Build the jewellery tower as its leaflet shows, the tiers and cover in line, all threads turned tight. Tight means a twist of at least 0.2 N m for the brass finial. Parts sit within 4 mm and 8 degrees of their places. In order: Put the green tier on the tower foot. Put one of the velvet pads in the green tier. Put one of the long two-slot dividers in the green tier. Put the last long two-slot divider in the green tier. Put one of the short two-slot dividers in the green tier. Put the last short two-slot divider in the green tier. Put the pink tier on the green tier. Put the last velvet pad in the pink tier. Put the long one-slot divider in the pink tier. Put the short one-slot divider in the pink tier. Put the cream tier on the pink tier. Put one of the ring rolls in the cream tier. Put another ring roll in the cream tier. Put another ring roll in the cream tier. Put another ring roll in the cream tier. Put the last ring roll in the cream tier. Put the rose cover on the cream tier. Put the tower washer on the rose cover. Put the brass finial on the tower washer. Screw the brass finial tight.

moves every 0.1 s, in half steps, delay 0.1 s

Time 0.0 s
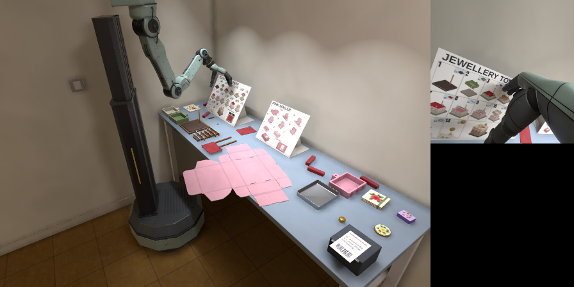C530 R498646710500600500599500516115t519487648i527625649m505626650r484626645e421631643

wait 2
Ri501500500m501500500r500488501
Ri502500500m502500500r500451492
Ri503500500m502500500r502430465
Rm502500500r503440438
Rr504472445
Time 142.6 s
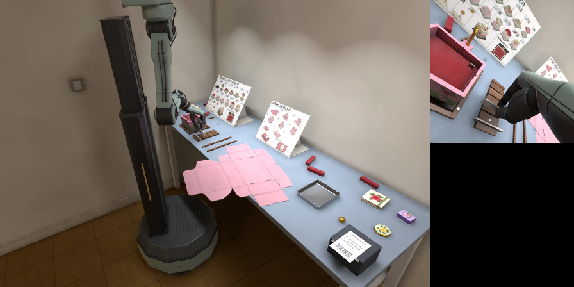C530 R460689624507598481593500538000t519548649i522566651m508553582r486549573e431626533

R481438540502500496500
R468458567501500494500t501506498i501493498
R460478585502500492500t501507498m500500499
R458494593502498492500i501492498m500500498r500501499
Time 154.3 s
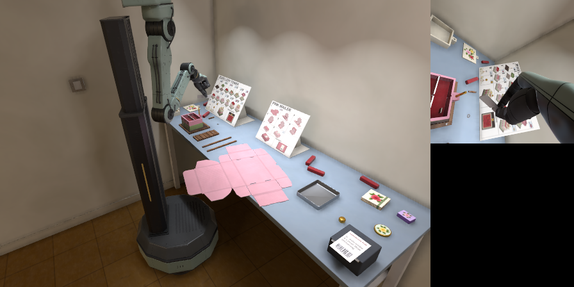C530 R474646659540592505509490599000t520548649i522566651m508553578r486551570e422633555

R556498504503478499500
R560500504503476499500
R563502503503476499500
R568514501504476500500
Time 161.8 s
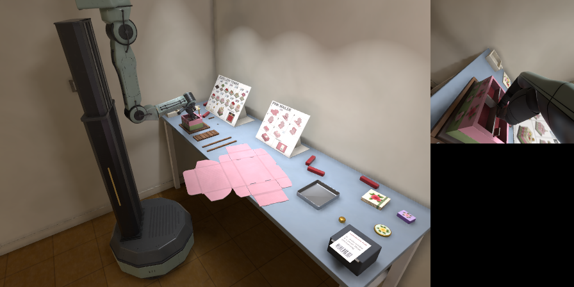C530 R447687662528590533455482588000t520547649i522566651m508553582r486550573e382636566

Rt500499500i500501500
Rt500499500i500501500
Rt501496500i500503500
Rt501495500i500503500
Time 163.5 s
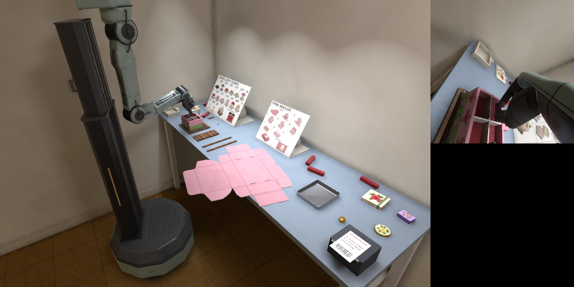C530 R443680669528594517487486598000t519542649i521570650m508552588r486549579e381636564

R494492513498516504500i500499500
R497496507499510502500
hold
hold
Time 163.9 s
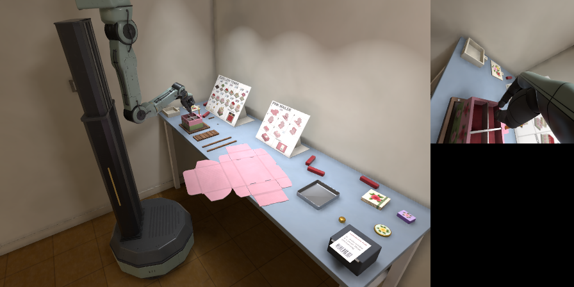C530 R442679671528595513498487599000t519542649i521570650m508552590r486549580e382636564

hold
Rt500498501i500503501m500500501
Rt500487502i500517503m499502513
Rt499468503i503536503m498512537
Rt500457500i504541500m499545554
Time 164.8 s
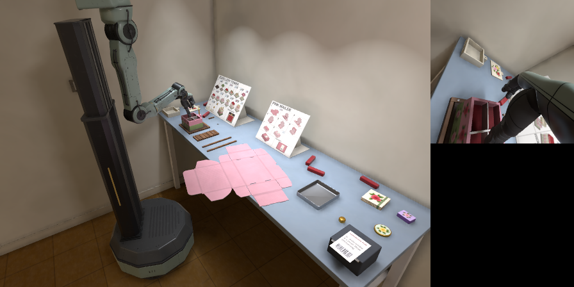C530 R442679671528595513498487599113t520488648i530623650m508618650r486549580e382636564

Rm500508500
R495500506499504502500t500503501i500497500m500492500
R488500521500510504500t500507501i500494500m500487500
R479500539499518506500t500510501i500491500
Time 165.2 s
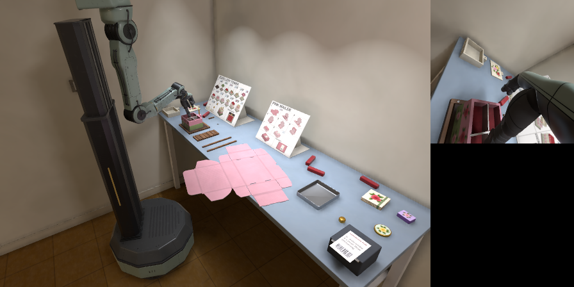C530 R441679672527596512500487599112t520488648i530620651m508620650r486549580e382636564

R470500554498526508500t500511500i501493499m500491500
R464498562498532508500t500510500i501493499m500492500
R462498566498534508500t500510500i500492499m500490500
R460500570499534511500t500511500i500490500m500489500
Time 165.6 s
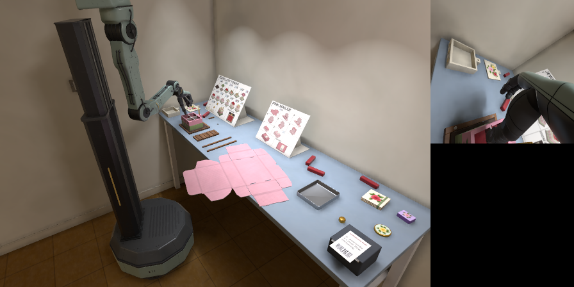C530 R433679686523597504525490596084t520503649i531608650m508605650r486549580e387636573

R459506571500536513500t500511500i500490500m500489500
R458510575500540513500t500511500i500489500m500489500
R456514579503542512500t500510500i500489500m500489500
R454518578503542512500t500510500i500489500m500489500
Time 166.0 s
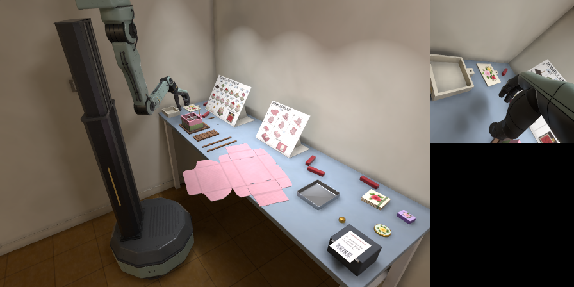C530 R424681702514599499553493584057t520517649i531594650m508591650r486549580e389633590

R455524576503542512500t500509500i500489500m500489500
R455528576505542513500t500509500i500489500m500489500
R459528571506540512500t500510500i500489500m500495500
R463526564506536512500t500510500i500495500m500496500
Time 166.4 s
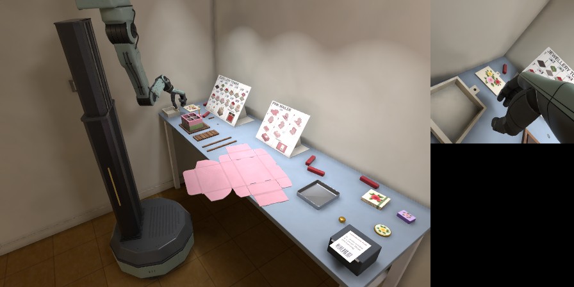C530 R414688719504600499578498563032t520528649i531580650m508578650r486549580e387626611

R474526545505524509500t500500499i500499500m500499500
R488526521503510504500t500503499i500497499m500496499r500500498
R496518503502504501500t500501500i500498500m500499500r500499500
Rt500501500i500499500
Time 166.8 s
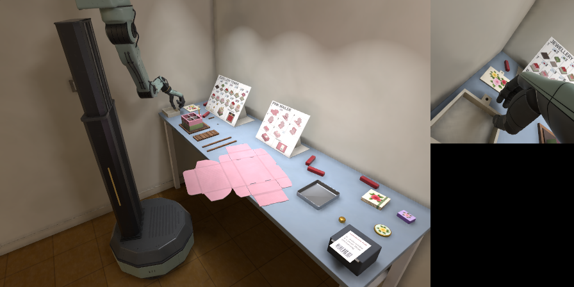C530 R410693725500600500585500553025t520532648i531577650m508576649r486549579e386622620

Rt500504500i500498500m500498500r500500499
R500500500t499501500i500499500m500501500r500500501
Rt500501500m501500500r500500501
Rt500500501i500501500m500502500r500500501
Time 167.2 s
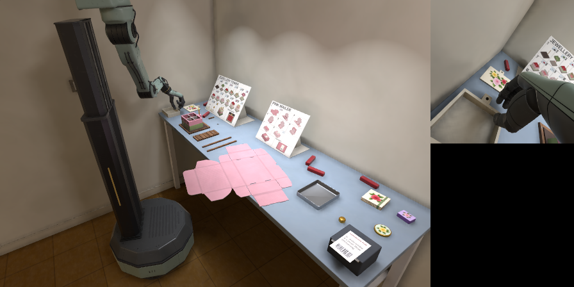C530 R410693725500600501585500553022t520535648i531576650m508576650r486548579e386622620

Rt500501500m500501500
Rt500501500
hold
R500512500
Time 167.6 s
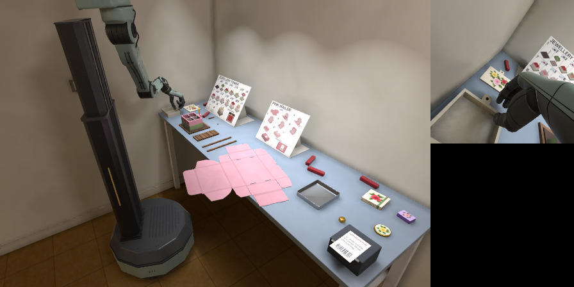C530 R410693725500600501585500553022t520536649i531576650m508577650r486548580e386622620

R500528500
R500534500
R500534500
R500522500
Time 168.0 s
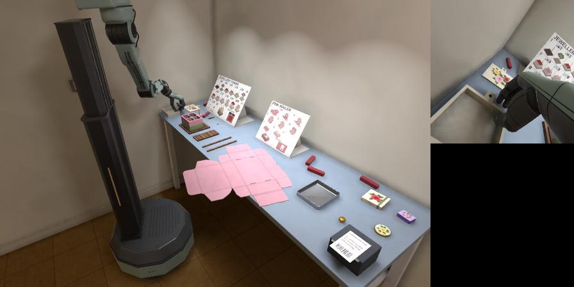C530 R410700725500600500585500553022t520536649i531577650m508577650r486548580e386621622

R500508500500500500500
hold
R500498500
Rt500504500i500497500m500496500
Ri500496500
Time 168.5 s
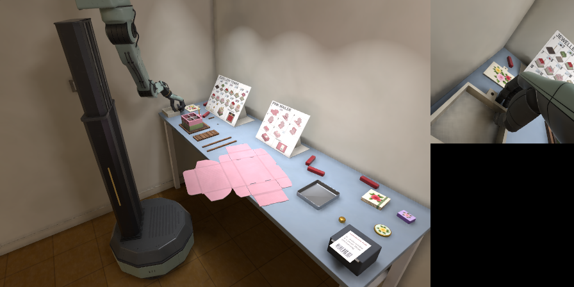C530 R410701725500600500585500553022t520536649i531576650m508577650r486548580e386620622

Rt500504500i500496500m500496500
Rt500504500i500496500m500495500
Rt500504500i500496500
Rt499504500i500495500m500495500
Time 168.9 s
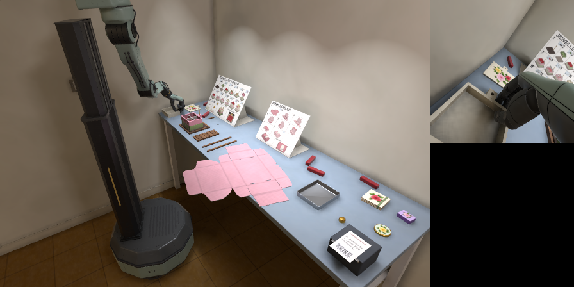C530 R410701725500600500585500553011t520541649i531571650m508571650r486548580e386620622

Rt499504500i500495500m500495500
Rt500504500i500495500m500495500
Rt500501500i500499500m500499500
Rt501510496i499496498m500496497r500500498
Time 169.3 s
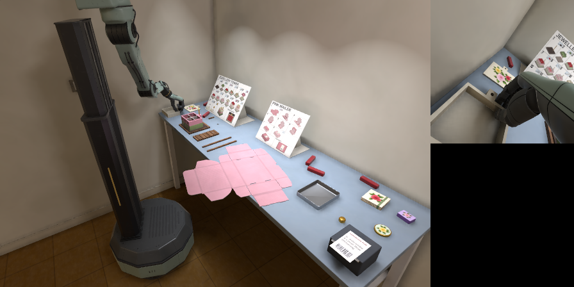C530 R410701725500600500585500553004t519544649i531567650m508567650r486548580e386620622

Rt502519492i498492496m499492495r500500496
Rt503524490i497489495m499490494
Rt503522491m499490495r500500496
Rr500500497
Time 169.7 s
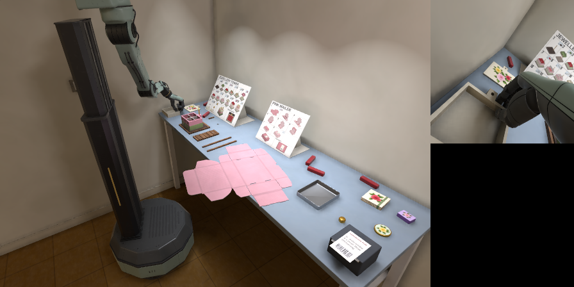C530 R410701725500600500585500553001t519546648i530566649m508566649r486548575e386620622

R500492500r500500497
R500484500r500501497
R500472500
R501460498r500501497
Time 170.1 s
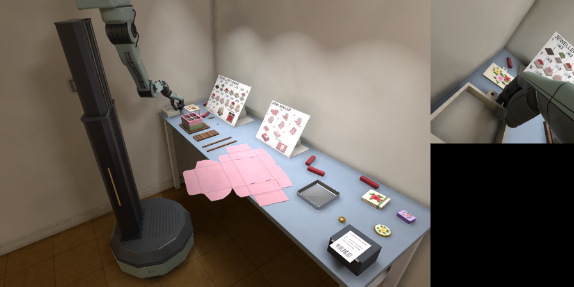C530 R410699725500600500585500553001t519546648i530567649m508566649r486549572e386621622

R500460500
R500470500t502521492r500501497
R500482500
hold
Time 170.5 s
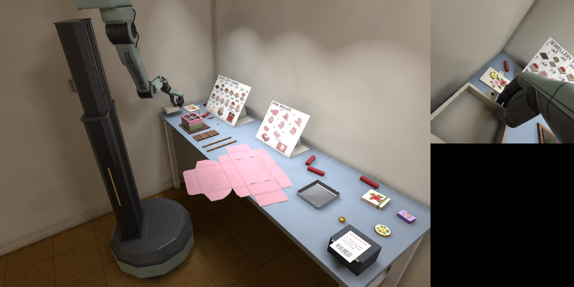C530 R410691725500600500585500553001t519546648i530567649m508566649r486550569e386622620

Rr500502499
hold
hold
R501494498
R500492500
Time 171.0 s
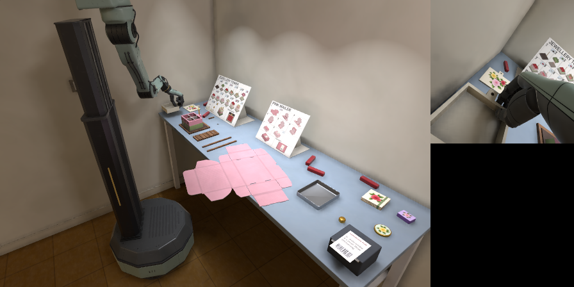C530 R410690725500600500585500553001t519546648i530567649m508566649r486552567e386622620

R500494500
hold
hold
hold
B507500500
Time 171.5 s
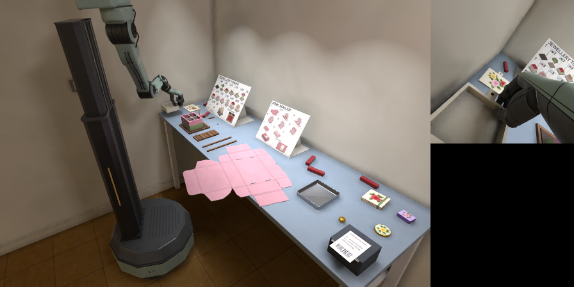C530 R410690725500600500585500553001t519546648i530567649m508566649r486552567e386622620

B519500500
B532500500
B542500500
B549500500
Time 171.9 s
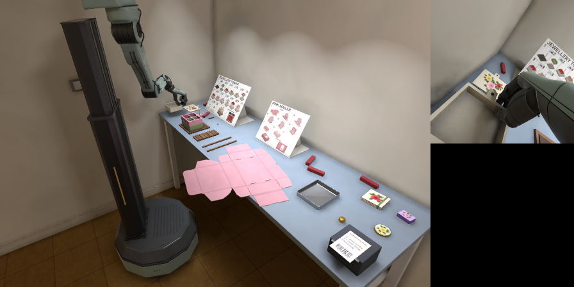C530 R422690727501600500585499553001t519546648i530567649m508566649r486552567e398622622

B552500500
B552500500
B547500500
B539500500
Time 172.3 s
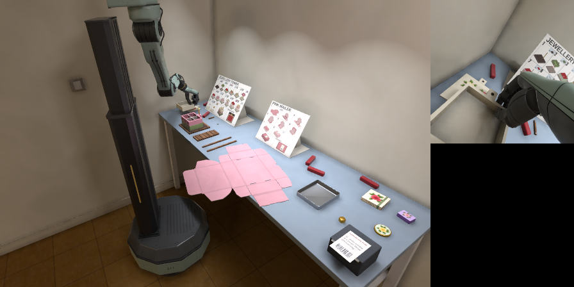C530 R445690731500600500585500553001t519546648i530567649m508566649r486552567e420622626

B528500500
B516500500
R494498499500500500500
hold
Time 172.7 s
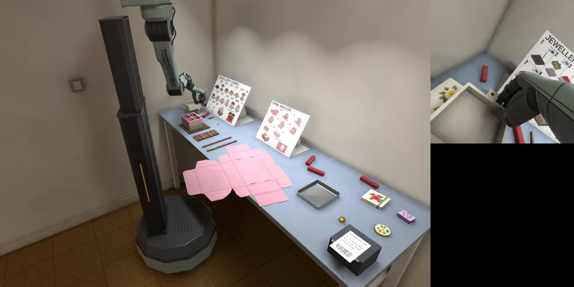C530 R453690733500600500585500553001t519546648i530567649m508566649r486552567e428622627

R496498498
hold
hold
hold
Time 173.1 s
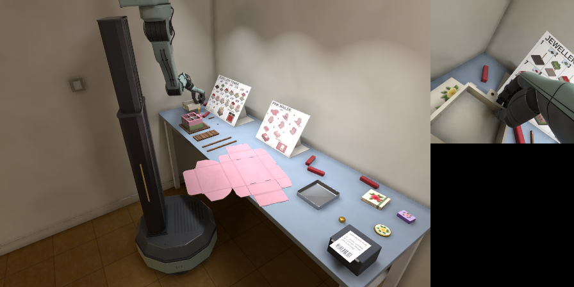C530 R452690733500600500585500553001t519546648i530567649m508566649r486552567e428622627

hold
hold
R501488485
R504476469
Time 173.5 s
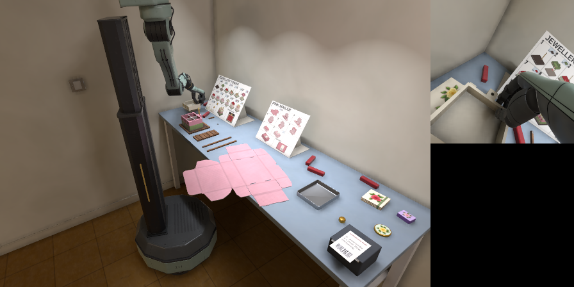C530 R452690732500600500585500553001t519546648i530567649m508566649r486552567e428622627

R506462450
R508452437501500503500
R508444426
R508440422499498502500
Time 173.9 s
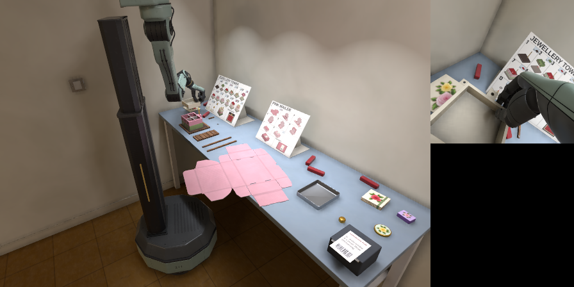C530 R454679718499600501585500553001t519546648i530567649m508566649r486552567e429629612

R508442418
R509446416
R508452413499500502500
R508460409
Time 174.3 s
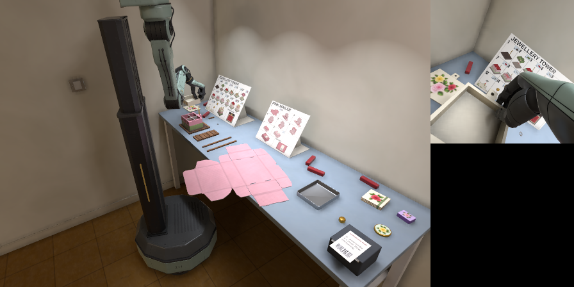C530 R455668702499600502584500554001t519546648i530567649m508566649r486552567e429633600

R511472403499498502500
R511480401
R510490399499500502500
R510496401t501521492m500491496
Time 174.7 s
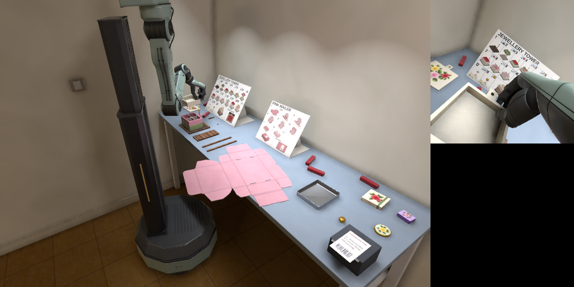C530 R457662678497600503584501555001t519546648i530567649m508566649r486552567e428636577

R510500405499500502500
R510502414
R506512441
R502520472
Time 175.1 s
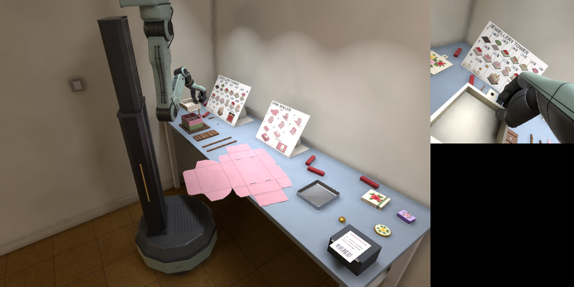C530 R459662661497600503583501555001t519546648i530566649m509566649r486552567e426635561

R501516494
R500506500497500501500
hold
hold
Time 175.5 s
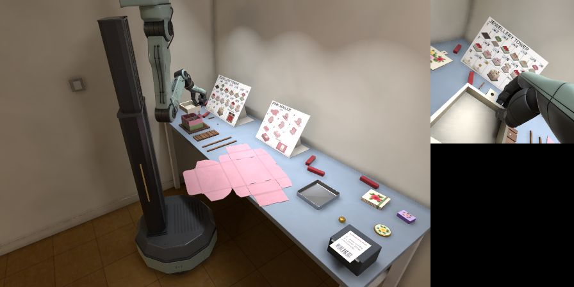C530 R459665660496600502583502555001t519546648i530566649m509566649r486552567e425634557

R501500498
hold
hold
R504500502499502502500
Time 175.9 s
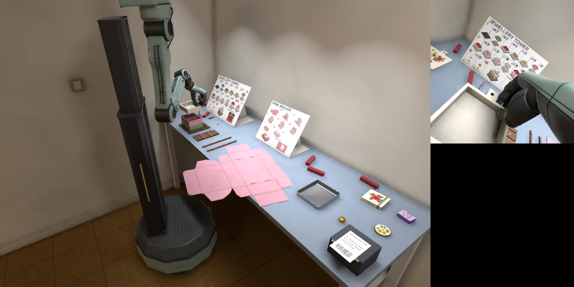C530 R459665659496600502583502555001t519546648i530566649m509566649r486552567e425634557

R504500502498502504500
hold
R502498501501500503500
hold
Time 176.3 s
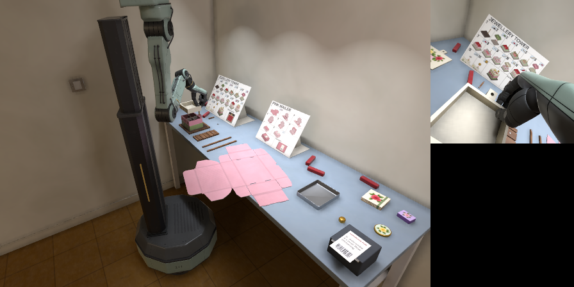C530 R460665659495600501584504554001t519546648i530566649m509566649r486552567e425634558

hold
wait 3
R500504500
R500508500
R500510500
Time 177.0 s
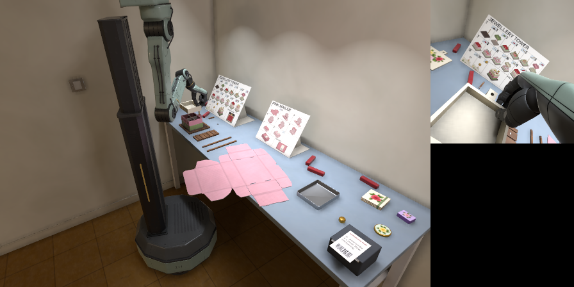C530 R460666660494600502584504554001t519546648i530566649m509566649r486552567e424634558

R500510500
hold
hold
hold
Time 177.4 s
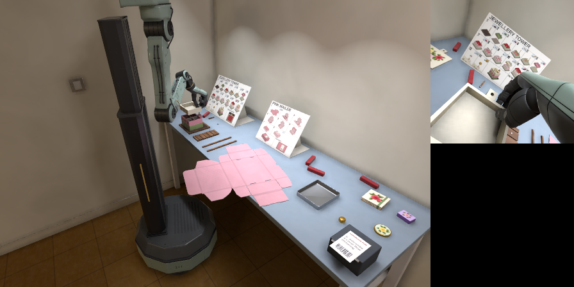C530 R460668660494600501584504554001t519546648i530566649m509566649r486552567e424634558

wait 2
R501508498
R501514498i499490497
R500512500
hold
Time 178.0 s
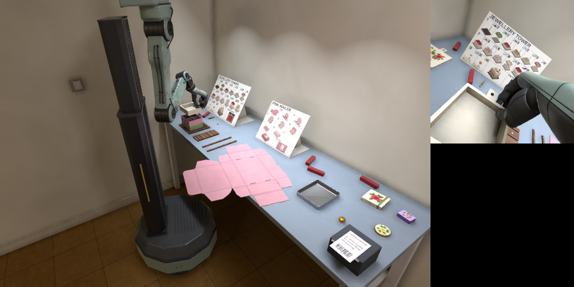C530 R460669660494600501584504554001t519546648i530566649m509566649r486552567e424634557

hold
R498500499
hold
R499502497
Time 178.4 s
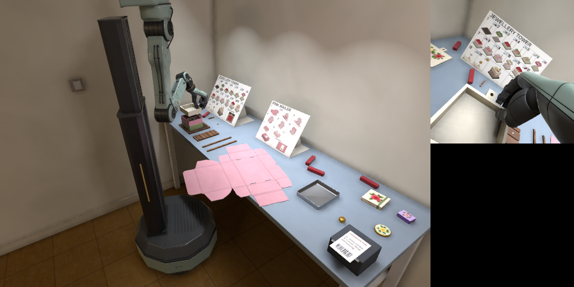C530 R460670660494600502584504554002t519545648i531566650m509566649r486552567e424634557

R501502498
R500504500498500499500
hold
R499500502500500500500
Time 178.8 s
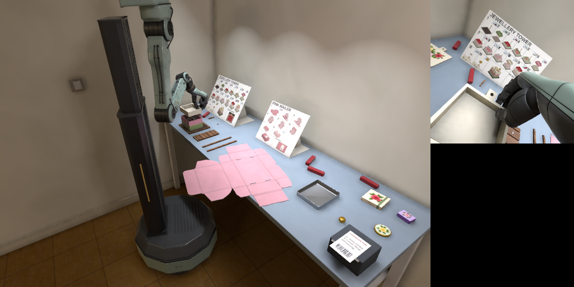C530 R460671659495600501584504554002t519545648i531566650m509566649r486552567e424634557

hold
hold
Rt502522492i498491496
hold
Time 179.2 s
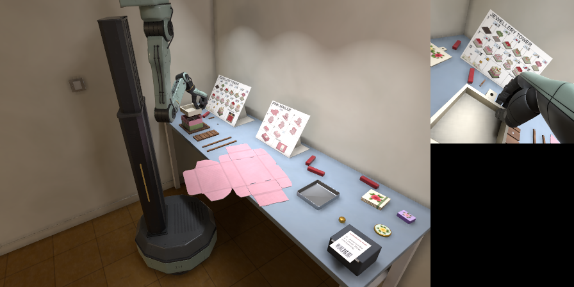C530 R460671660495600501584504554002t519545648i531566650m509566649r486552567e424634557

hold
R501512498499502502500
R501524498500504504500
R500534500
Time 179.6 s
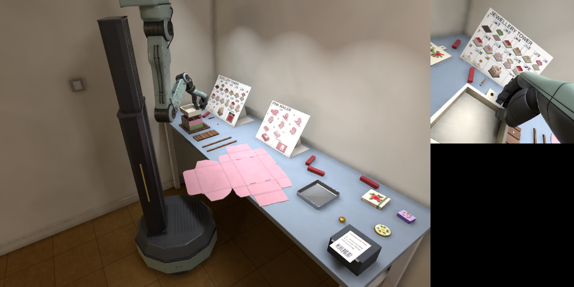C530 R460673659494600501585505553001t519546648i531566650m509566649r486552567e424634557

R500538500
R501530498502500501500
R501518498
hold
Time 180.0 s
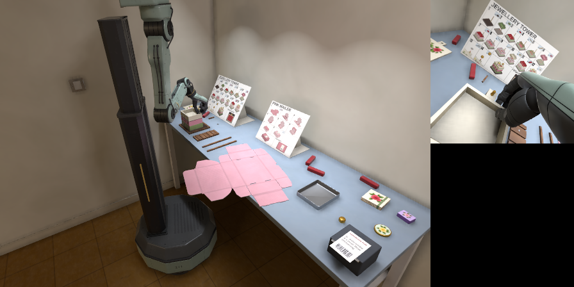C530 R460680659493600501585505553001t519546648i531566650m509566649r486552567e424634556

R500502500503500499500
hold
hold
Rt502516494i499493497m499493497
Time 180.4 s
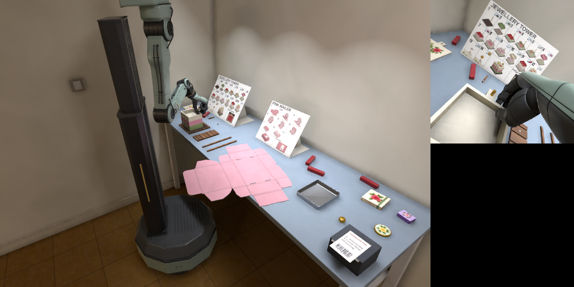C530 R460680659493600503585504553002t519545648i531567649m509566649r486552567e423633555

Rt501506498i500498499m500497499
Rt500499500i500501500m500501500
hold
Rm500501500
Rt500499500i500501500m500501500
Rt500497500i500503500m500503500
Rt500496500i500505500m500504500
Ri500504500r500499501
Rr500498506
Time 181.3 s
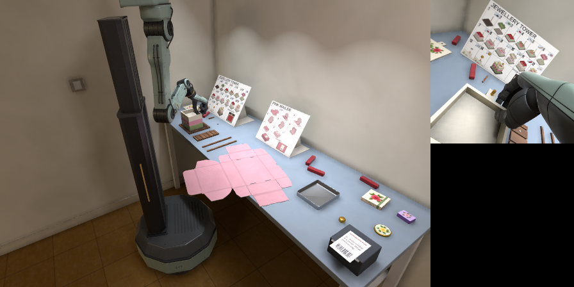C530 R460680659493600503585504553012t519541648i531572650m509571649r486552567e423633555

R500498500r500497508
R500484500m500501500r500497508
R500472500r500499506
R500468500r500500504
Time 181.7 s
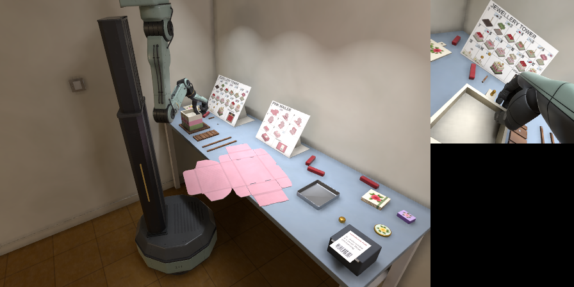C530 R460678659493600503585504553014t519540648i531573650m509573650r486548576e424634555

R500472500
R499484502m499500500
Rr500500501
R500500500
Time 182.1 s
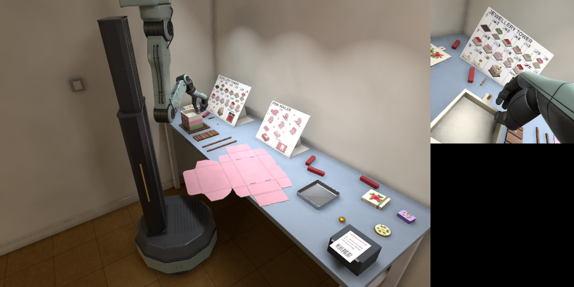C530 R460673660493600503585504553014t519540648i531573650m508573650r486549579e424634556

hold
Rt500499500
Rt500494501i499508502m500496497
Rt500479503i498525504m499484483
Rt500464503i493539502m499479462
Rt501460499i490541496m500487452
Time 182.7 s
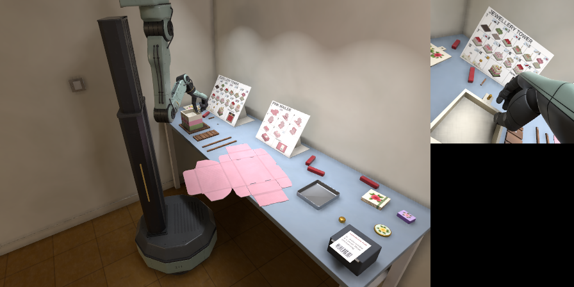C530 R460673659493600503585504553023t519532650i530583652m508567644r486549580e424634556

Rt501467496i492527495m501497462
Rt500481496i495512496m501501480
Ri498506498m501499492
hold
